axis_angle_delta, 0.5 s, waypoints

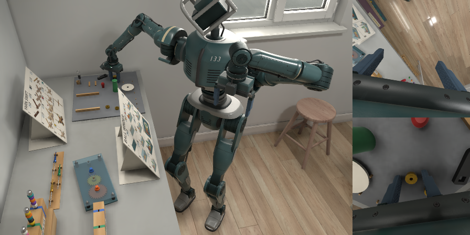R -26 -714 803, 0 0 -100, 15 -99 0, 43. L 358 260 1248, 0 0 -100, -4 100 0, 110. Base. Camera 1227 604 1932, -65 -43 -63, -57 82 2

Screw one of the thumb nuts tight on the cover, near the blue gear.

right position: 0.0 0.0 0.0; rotation: -0.06 -0.03 -1.00 0.1; gripper: 0.0
left position: 0.0 0.0 0.0
base: 0.0 0.0 0.0
